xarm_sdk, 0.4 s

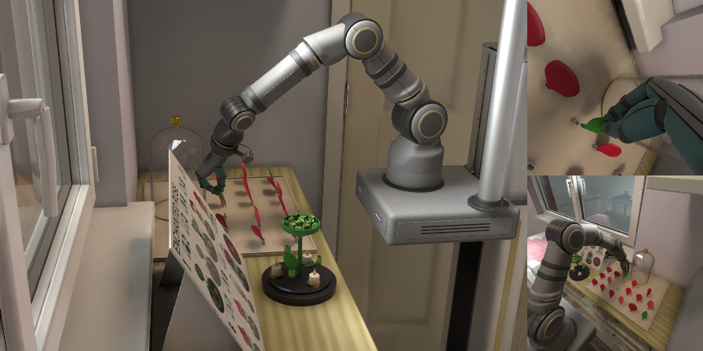R 534 -17 89, -31 -37 -88, 95 -2 -32, 0, tips 12 34 104, 17 44 105, 3 44 105. Base. Camera 626 1455 711, -13 -92 -37, -99 13 1
arm.set_servo_cartesian([534.2, -17.2, 89.1, -159.8, 20.8, 96.3])
arm.set_gripper_position(0)
arm.move_thumb(12.4, 34.0, 104.1)
arm.move_index(16.9, 43.9, 105.3)
arm.move_middle(3.4, 44.0, 105.0)
base.move(0.0, 0.0, 0.0)

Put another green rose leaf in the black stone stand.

arm.set_servo_cartesian([497.9, 73.8, 111.2, -159.0, 20.3, 73.4])
arm.move_thumb(14.5, 45.6, 99.4)
arm.move_index(16.6, 36.1, 102.3)
arm.move_middle(3.7, 39.9, 103.2)
base.move(-0.1, -0.1, 0.0)
